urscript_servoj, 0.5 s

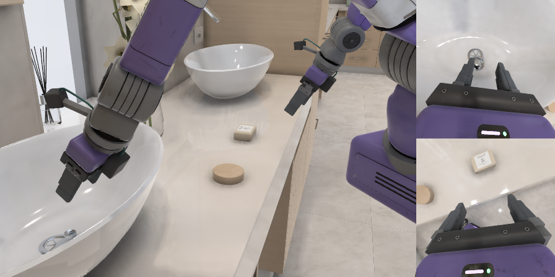R joints -31 49 -17 112 129 2 34, 499 25 129, 40 28 -87, 57 -82 0, 94. L joints 73 24 3 108 87 17 62, 279 642 143, 51 31 -80, 60 -79 8, 49. Torso joints 236. Camera -338 708 465, 83 -41 -38, -44 -90 0
servoj([-0.5386, 0.8562, -0.2931, 1.9594, 2.2512, 0.0404, 0.5962]) # right
rq_move(0) # right
servoj([1.2738, 0.4241, 0.0457, 1.8809, 1.5241, 0.2900, 1.0779]) # left
rq_move(122) # left
set_torso([0.236])

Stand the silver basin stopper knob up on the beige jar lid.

servoj([-0.5423, 0.8571, -0.2965, 1.9610, 2.2524, 0.0423, 0.5972]) # right
servoj([0.8725, 0.5735, -0.3444, 1.7840, 1.1961, 0.1488, 1.7581]) # left
rq_move(130) # left
